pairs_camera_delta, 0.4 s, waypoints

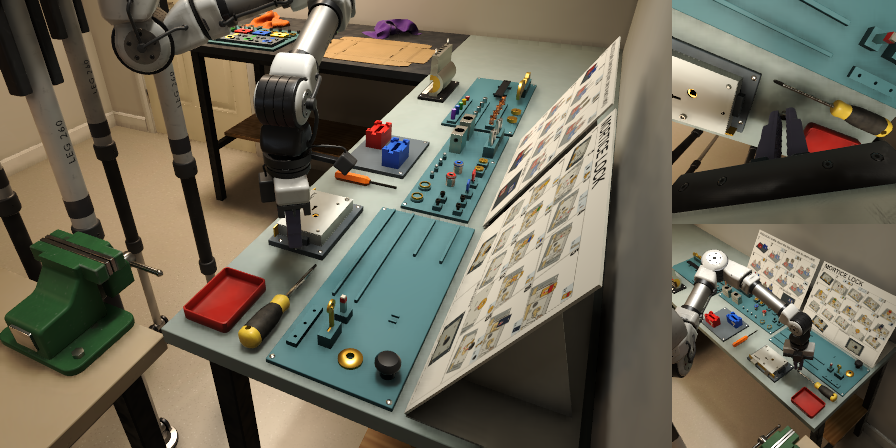R -66 20 799, 2 83 56, 17 55 -82, 8. Camera 529, -2 -83 -56

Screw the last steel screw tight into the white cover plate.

position x=-3 y=-31 z=+44 rotation rx=-0.4 ry=-32.1 rz=-21.0 grip=-8
